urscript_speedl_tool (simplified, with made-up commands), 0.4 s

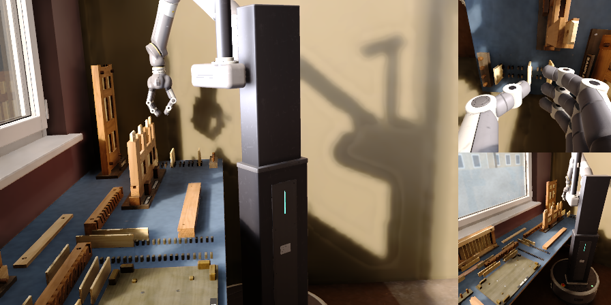R -323 242 2128, 2 100 -1, -100 2 -2, 17, tips 0 -19 175, 30 21 177, 0 21 177, -30 20 178. Base. Camera 529, -1 21 98, 100 4 0

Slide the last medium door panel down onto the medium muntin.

speedl(in_tool([-0.112, -0.037, 0.199, -0.10, 0.00, 0.00]), a=5)
rq_move(222)
set_thumb([0.000, -0.003, 0.000])
set_index([0.000, -0.001, 0.001])
set_middle([0.000, -0.001, 0.001])
set_ring([0.000, -0.002, 0.001])
set_base([0.000, 0.000, 0.000])
